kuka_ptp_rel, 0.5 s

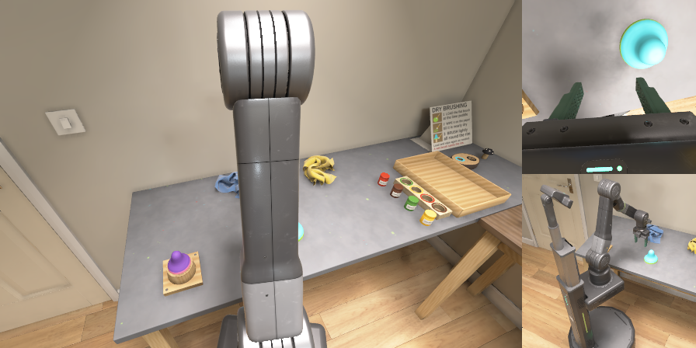R joints -13 27 105 1 47 0, 447 24 141, 0 1 -100, 20 -98 -1, 73. Torso joints 461. Base. Camera -83 8 715, 78 7 -62, 9 -100 0

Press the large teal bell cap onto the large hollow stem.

PTP_REL {A1 9.01, A2 6.13, A3 -5.22, A4 0.01, A5 -0.86, A6 -9.02}
